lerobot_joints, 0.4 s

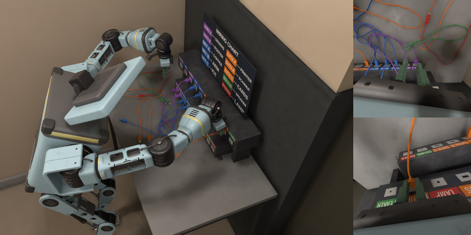R joints 121 0 -92 47 86 -77 33, 688 -5 159, 32 8 -95, -24 97 0, 16. L joints 124 69 -84 103 97 -103 35, 467 402 193, 1 0 -100, 1 100 0, 23. Torso joints 426. Base. Camera 336 -1015 1388, 9 67 -74, 99 -13 1
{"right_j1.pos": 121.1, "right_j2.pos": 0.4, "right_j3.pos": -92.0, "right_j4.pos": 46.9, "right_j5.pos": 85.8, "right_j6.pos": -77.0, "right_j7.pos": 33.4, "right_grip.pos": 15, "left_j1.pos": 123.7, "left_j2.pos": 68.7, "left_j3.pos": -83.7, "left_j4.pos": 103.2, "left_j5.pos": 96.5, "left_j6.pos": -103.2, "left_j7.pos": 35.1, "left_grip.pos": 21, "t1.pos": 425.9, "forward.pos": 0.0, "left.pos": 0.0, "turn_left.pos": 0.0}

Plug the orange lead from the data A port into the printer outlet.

{"right_j1.pos": 121.1, "right_j2.pos": 0.2, "right_j3.pos": -91.7, "right_j4.pos": 46.4, "right_j5.pos": 86.1, "right_j6.pos": -77.3, "right_j7.pos": 32.5, "right_grip.pos": 27, "left_j1.pos": 123.6, "left_j2.pos": 68.7, "left_j3.pos": -83.7, "left_j4.pos": 103.3, "left_j5.pos": 96.5, "left_j6.pos": -103.2, "left_j7.pos": 35.1, "left_grip.pos": 27, "t1.pos": 425.9, "forward.pos": -0.3, "left.pos": -0.1, "turn_left.pos": 0.0}
